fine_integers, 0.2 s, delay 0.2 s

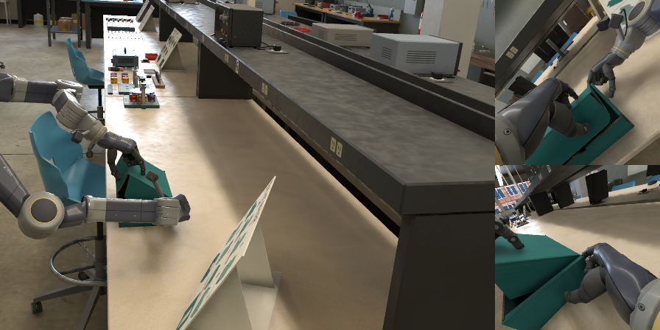R 604 -27 930, -35 74 -57, 86 49 11, 50, tips 15 3 125, 15 93 125, 6 44 74, -10 40 66, -22 39 60. L 513 32 1025, 28 0 -96, -94 22 -27, 39, tips 15 -9 124, 15 -82 126, 6 -44 75, -10 -40 66, -21 -39 60. Base. Camera 415 -1544 1623, 26 91 -33, 97 -25 7
60373,-2718,93006,-10846,-19993,-7038,5017,1515,296,12452,1451,9259,12519,603,4365,7419,-990,3998,6609,-2160,3913,5972,51326,3184,102512,-18155,22752,-2608,3867,1532,-941,12408,1457,-8238,12556,614,-4379,7463,-962,-4009,6643,-2130,-3913,5975,0,0,0

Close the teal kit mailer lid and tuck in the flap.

60348,-2691,92981,-10826,-19996,-7026,4863,1523,306,12454,1558,8970,12537,601,4365,7429,-994,4005,6550,-2132,3895,6022,53258,3196,102102,-18886,23640,-1431,2526,1549,-1404,12406,1453,-8235,12557,615,-4380,7472,-967,-4092,6588,-2099,-3834,5977,4,4,0
